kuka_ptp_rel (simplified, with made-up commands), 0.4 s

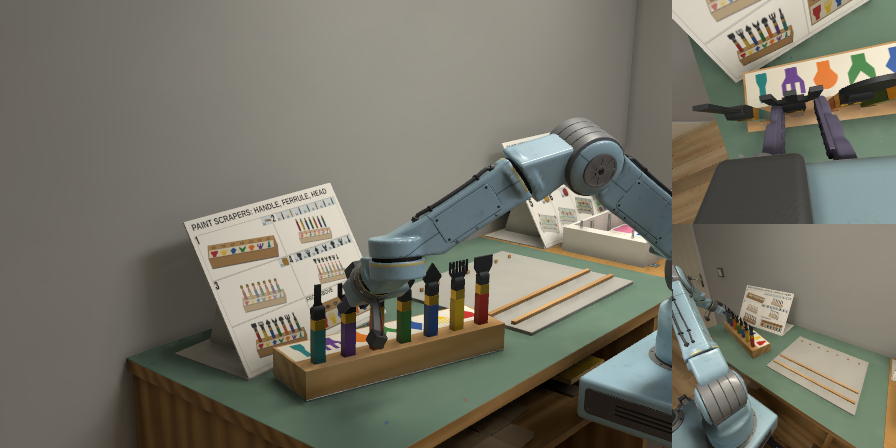R joints -77 49 -21 77 -59 64 87, 457 520 1000, 73 -21 -65, -26 -96 1, 30. Torso joints 518. Base. Camera -519 1579 1526, 66 -70 -26, -73 -69 0

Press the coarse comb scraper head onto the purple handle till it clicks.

PTP_REL {A1 -2.15, A2 -1.71, A3 -0.19, A4 -1.08, A5 -0.02, A6 4.09, A7 -2.62}
